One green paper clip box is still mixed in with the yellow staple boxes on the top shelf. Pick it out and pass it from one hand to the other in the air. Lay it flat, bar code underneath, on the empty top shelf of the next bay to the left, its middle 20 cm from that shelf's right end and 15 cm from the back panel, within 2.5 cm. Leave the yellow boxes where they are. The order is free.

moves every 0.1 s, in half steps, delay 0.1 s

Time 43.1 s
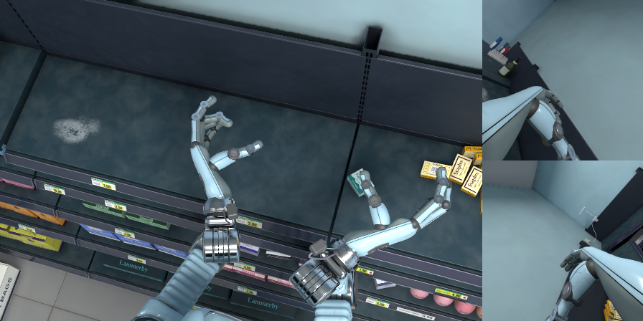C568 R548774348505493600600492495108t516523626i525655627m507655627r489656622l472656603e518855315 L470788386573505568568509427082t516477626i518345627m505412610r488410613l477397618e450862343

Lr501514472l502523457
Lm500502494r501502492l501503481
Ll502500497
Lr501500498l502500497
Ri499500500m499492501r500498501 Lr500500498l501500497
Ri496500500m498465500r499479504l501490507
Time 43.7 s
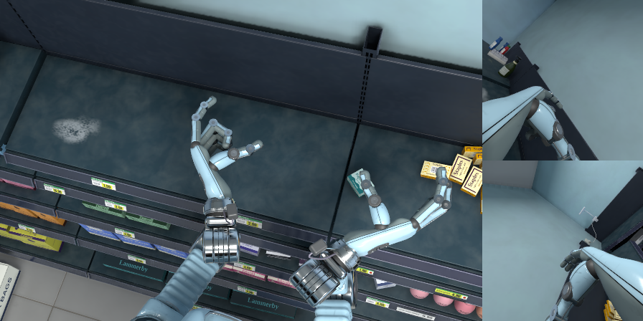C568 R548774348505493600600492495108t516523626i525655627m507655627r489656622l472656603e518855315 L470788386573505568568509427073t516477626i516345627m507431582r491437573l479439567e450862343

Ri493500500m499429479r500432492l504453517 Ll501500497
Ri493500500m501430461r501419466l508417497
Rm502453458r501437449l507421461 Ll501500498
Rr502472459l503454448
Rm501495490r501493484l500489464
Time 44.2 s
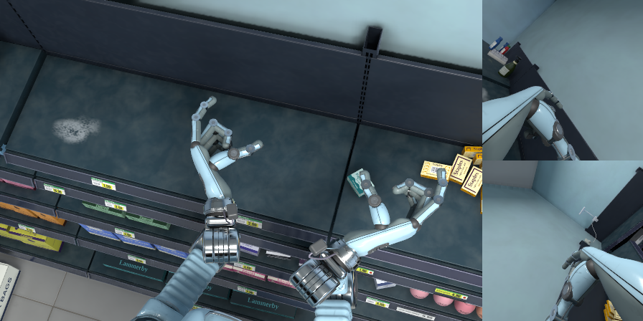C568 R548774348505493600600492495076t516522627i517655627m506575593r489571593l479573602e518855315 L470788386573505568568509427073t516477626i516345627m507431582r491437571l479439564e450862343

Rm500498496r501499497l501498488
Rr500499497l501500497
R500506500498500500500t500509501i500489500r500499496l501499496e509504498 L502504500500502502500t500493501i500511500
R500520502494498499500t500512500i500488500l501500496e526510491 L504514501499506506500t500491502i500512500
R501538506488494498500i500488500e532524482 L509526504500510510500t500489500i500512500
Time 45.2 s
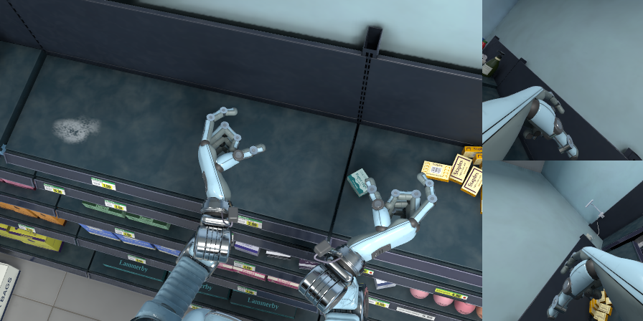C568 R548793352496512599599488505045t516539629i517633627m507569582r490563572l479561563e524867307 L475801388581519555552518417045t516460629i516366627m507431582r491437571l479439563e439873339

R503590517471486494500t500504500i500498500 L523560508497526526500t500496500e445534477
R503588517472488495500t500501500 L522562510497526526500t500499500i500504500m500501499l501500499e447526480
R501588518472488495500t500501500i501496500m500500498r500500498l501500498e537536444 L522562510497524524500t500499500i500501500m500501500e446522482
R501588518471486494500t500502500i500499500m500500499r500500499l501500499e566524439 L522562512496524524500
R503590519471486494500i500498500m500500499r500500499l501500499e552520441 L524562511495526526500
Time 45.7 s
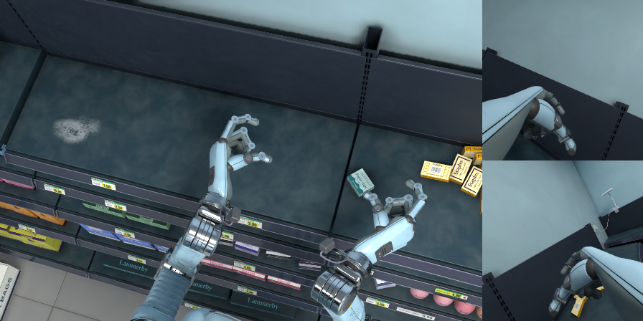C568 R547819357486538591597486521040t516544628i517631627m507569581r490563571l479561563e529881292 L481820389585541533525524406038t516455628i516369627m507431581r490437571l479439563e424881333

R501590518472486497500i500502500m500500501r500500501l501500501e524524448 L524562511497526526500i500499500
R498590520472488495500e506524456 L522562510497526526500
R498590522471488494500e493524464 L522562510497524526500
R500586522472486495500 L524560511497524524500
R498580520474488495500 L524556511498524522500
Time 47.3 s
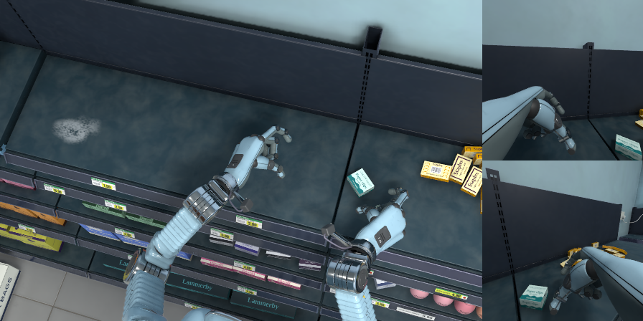C568 R546863366475576560588493546038t517546628i517632627m507570582r491563572l479561563e535890273 L492851393567574498476519405038t517455628i516368627m507431582r490437571l479439563e407880333

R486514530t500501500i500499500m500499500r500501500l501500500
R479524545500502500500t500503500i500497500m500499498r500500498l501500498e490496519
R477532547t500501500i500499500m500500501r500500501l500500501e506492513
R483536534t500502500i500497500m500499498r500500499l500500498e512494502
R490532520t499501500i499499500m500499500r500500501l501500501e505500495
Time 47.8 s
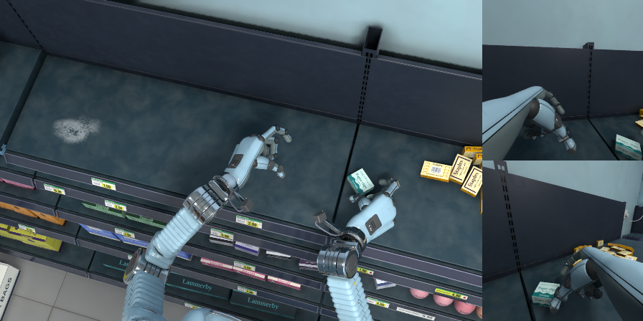C568 R542868375475576560589493545035t517548628i517629627m507569581r491563570l479561562e534889276 L492851393567574498476519405038t517455628i516368627m507431582r490437571l479439563e407880333

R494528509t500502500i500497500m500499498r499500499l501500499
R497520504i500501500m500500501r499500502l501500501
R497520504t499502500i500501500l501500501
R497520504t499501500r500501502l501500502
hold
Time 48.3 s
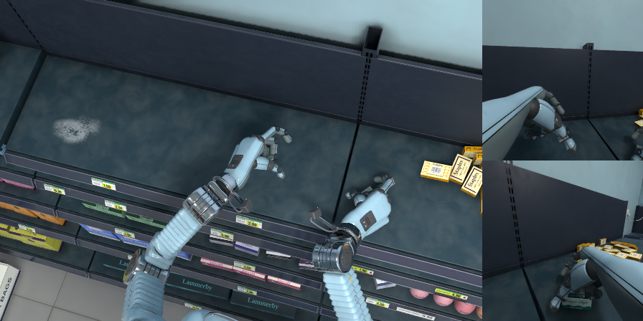C568 R541872378477576560589492545033t517549628i516628627m507569582r490562570l480561562e535889276 L492851393567574498476519405038t517455628i516368627m507431582r490437571l479439563e407880333

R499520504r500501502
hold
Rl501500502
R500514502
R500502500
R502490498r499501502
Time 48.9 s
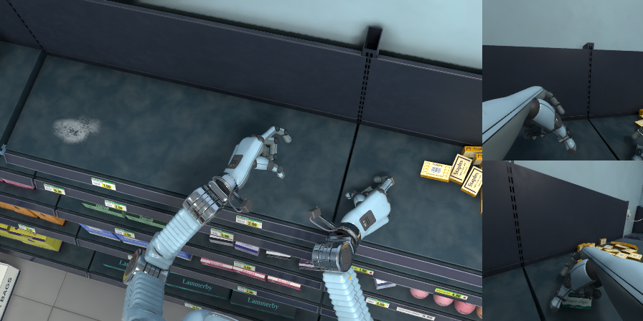C568 R540872378476577559589492546033t516549628i516628627m507569582r491563572l480561563e535888276 L492851393567574498476519405038t517455628i516368627m507431582r490437571l479439563e407880333

R503480493504498503500l501500500
R508478477502496500500r500500499l500500499
R518490459502494500500
R519504453502492500500
R516516460500494500500
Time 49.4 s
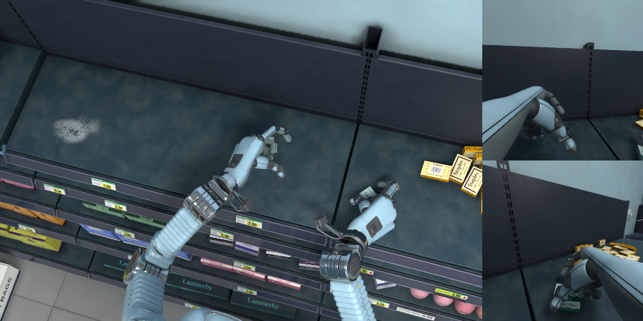C568 R543869372473576559587493549033t516549628i516628627m507569582r491563572l479561563e537889274 L492851393567574498476519405038t517455628i516368627m507431582r490437571l479439563e407880333

R511524474e512510458
R507524485
R503518494
R502510498
R500506498
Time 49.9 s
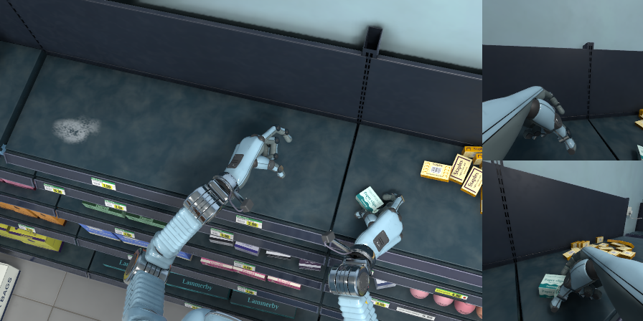C568 R545875367472576559586493550033t516549628i516628627m507569582r491563572l479561563e539892263 L493851393567574498476519405038t517455628i516368627m507431582r490437571l479439563e407880333

hold
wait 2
Rt500505500i500495500
hold
Rt500505500i500495500
Rt500504500i500495500
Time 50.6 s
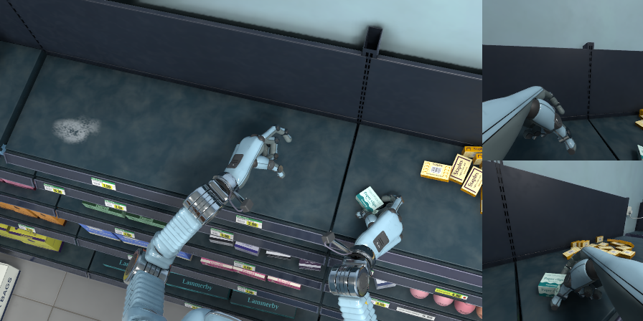C568 R545875367472576559586493550027t517553628i516624627m507570582r491563572l479561563e539892263 L492851393567574498476519405038t517455628i516368627m507431582r490437571l479439563e407880333

Rt500504499i500495500
Rt499504499i500495500
Rt499500500i500499500
Rt499500500i500496500m501499498r500500498l501500499
Rt500503500i501493500m501499496r500499496l501500496
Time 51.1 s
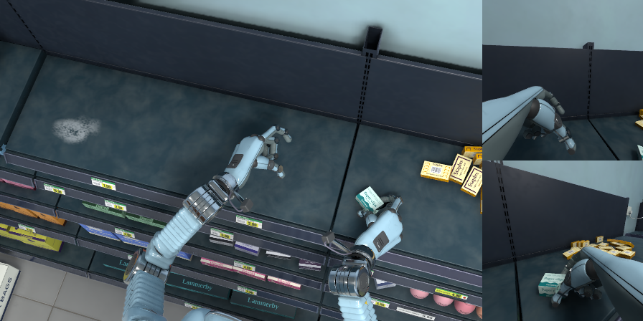C568 R545875367472576559586493550022t517556628i516620627m507570582r491563572l479561563e539892263 L492851393567574498476519405038t517455628i516368627m507431582r490437571l479439563e407880333

Rt500506500i501492499
Rm500499496r500500496l501500496
Rt499506500i501491499m500499496r500500496l501500496
Rr499500496
Rm500499496r499500496l501500497
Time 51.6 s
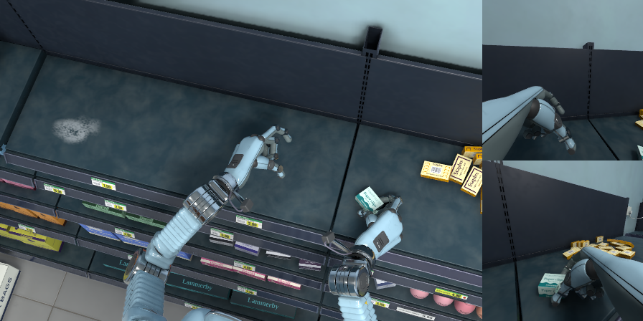C568 R545875367472576559586493550019t517558628i516618627m507569580r491562566l480561557e539892263 L492851393567574498476519405038t517455628i516368627m507431582r490437571l479439563e407880333

Rr499500496l500500497
R500492500
R500478500m501499496r500500496l500500497
R498460502500496500500
R493442505502492500500m501499496r500501498l500501497
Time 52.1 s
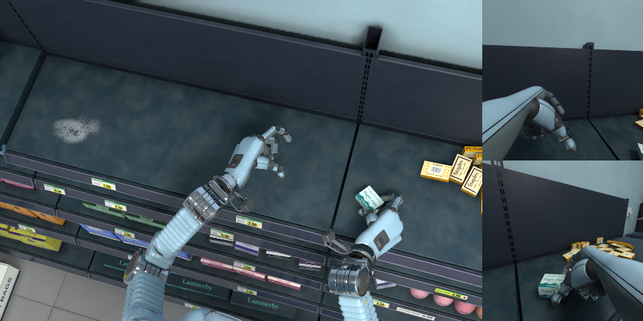C568 R545872367472576558586493551018t517559628i517618627m507569580r491562561l479561553e539891264 L492851393567574498476519405038t517455628i516368627m507431582r490437571l479439563e407880333

R484440511502486498500
R469450523503476496500r499502499
R460462531503468494500e523478521
R455474534505466495500e520482514
R451484535505466497500r499502499e512488512
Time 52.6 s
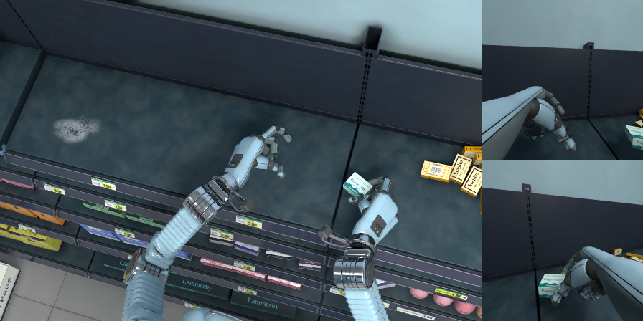C568 R537859372462576553573489567018t517559628i517618627m507569579r490563558l478562551e544885273 L492851393567574498476519405038t517455628i516368627m507431582r490437571l479439563e407880333

R449492535505468497500e510490512
R448494537505468497500
R448498537505466497500
R450498537507466497500
R453500534507470497500
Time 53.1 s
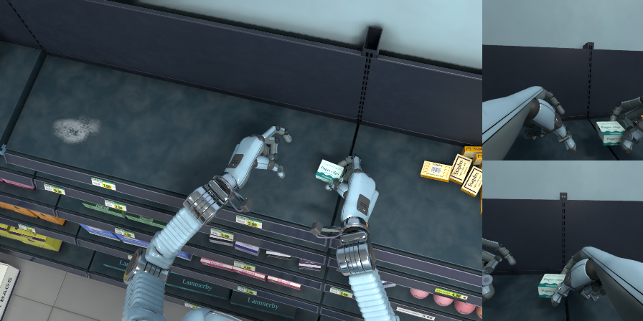C568 R522857382450576542548484586018t517559628i517618627m507569579r490564558l478562551e547882277 L492851393567574498476519405038t517455628i516368627m507431582r490437571l479439563e407880333

R460500527505476497500
R472500519502482498500
R484500511502490498500
R493500505
R498500502500498500500
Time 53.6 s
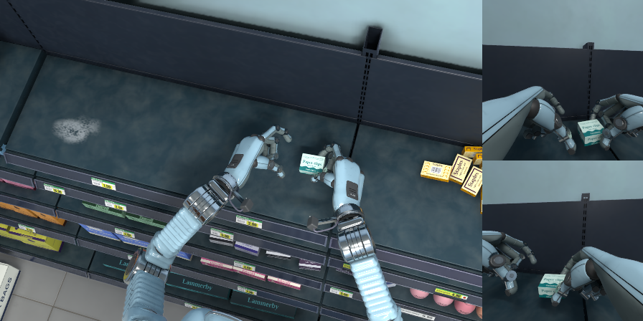C568 R514857388445576535532480593018t517559628i517618627m507569579r490564558l478562551e548879281 L492851393567574498476519405038t517455628i516368627m507431582r490437571l479439563e407880333

hold
R500500500
hold
hold
L513508494500498498500t500499500i500501500
L530516491500496498500t500498500i500503500m500501497r500500498l501500498
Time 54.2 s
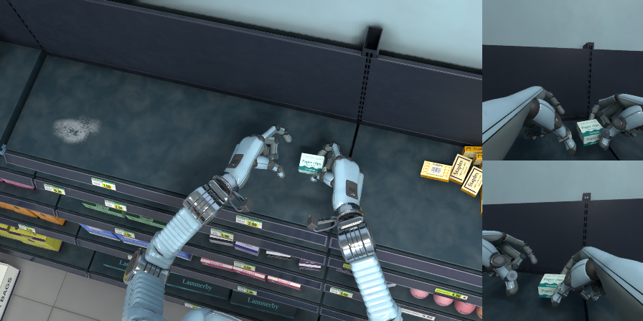C568 R514857388445576534531481593018t517559628i517618627m507569579r490564558l478562551e548879281 L493851393567574498476519405038t517455628i516368627m507431582r490437571l479439563e407880333

L541522487500494498500t500499500i500501500m500500499r500500501l501500500
L545524486499494496500t500498500i500503500m500501498r500500498l501500498
L537522489i500501500m500500501r500500501l501500501
L526514493t499498500i500503500m500501498r500500498l501500498
L515508497m500500501r500500501l501500501
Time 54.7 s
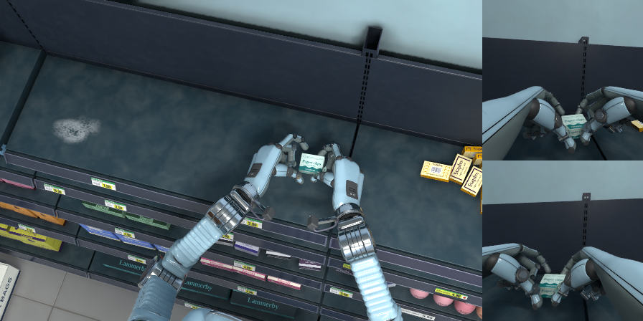C568 R514857388445576534531481593018t517559628i517618627m507569579r490564558l478562551e548879281 L503857390569573500481519404035t517453628i516371627m507431581r491437570l480440562e415885329

Lt499498500i500503500m500501498r500500499l501500498
L500500498m501500500r500500502l500500501
Lt500498500i500499500m500500501
hold
L500500500m500501500
Lt500495500i500505500l501500500
hold
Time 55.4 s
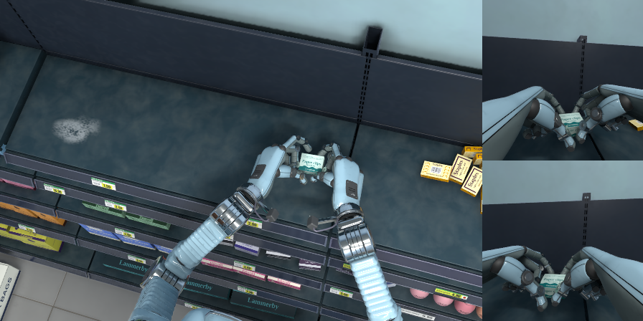C568 R514857388445576534531481593018t517559628i517618627m507569579r490564558l478562551e548879281 L505858390569573500480519404032t516450628i516372627m507430582r491437571l479440563e416885328

Lt500495500i500505500
Lt500495500i500505500
Li500505500
Lt499496499i500505500
Lt499500500i500501500
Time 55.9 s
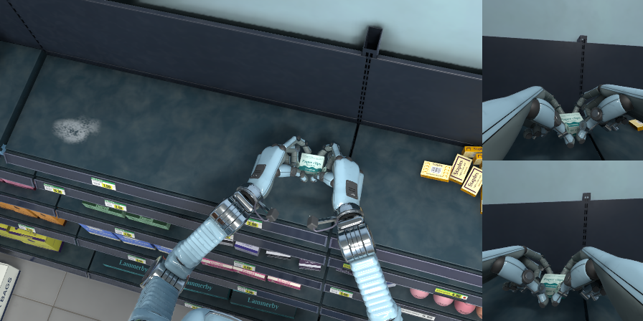C568 R514857388445576534531481593018t517559628i517618627m507569579r490564558l478562551e548879281 L505858390569573500480519404022t517445628i516380627m507430582r491437572l479440563e416885329

Lt499498500i500504500m500501498r499500498l501500499
Lt500496500i501507499m500501496r500501496l501500496
Lt500494500i501508499
Lt499493500i501508500m501501496r500500496l501500496
Li501509500m501501496r500500496l501500497
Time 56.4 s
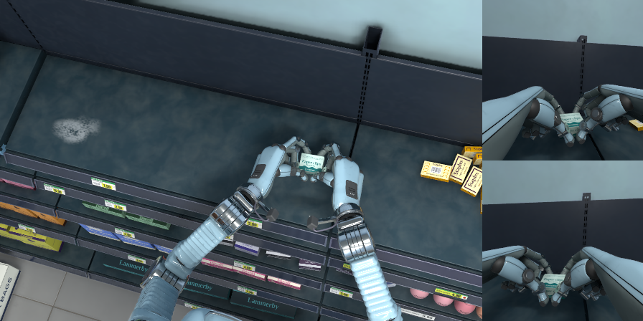C568 R514857388445576534531481593018t517559628i517618627m507569579r490564558l478562551e548879281 L505858390569573501481519404020t517443628i516382627m507431580r491438568l480440559e416885329

Lr499500496l501500497
Lm500501496r499500496l500500497
hold
Rt499503500i501493500m500499497 Lr500500496l500500497
R500500498t499501500i500498500m500500499
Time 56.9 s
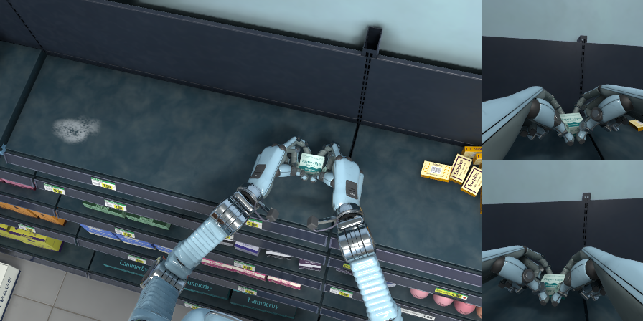C568 R514857388445576534531481593018t517558628i516618627m507569579r490564558l478562551e548879281 L505858390569573501481519404018t517441628i517382628m507431579r491438563l479439555e416885328

R502500498t500499500i500501500m500499500 L500500498500500500500m501501496r500499497l501499497
Rt500497500i500503500m501500500
R504498499t500495500i500505500m500500499
R504498499t499483499i500519499m500501500r500499506l501499505 Lr499498499l500499499
R507498497t498476498i500519500m500500501r500499505l501499504 L496500501
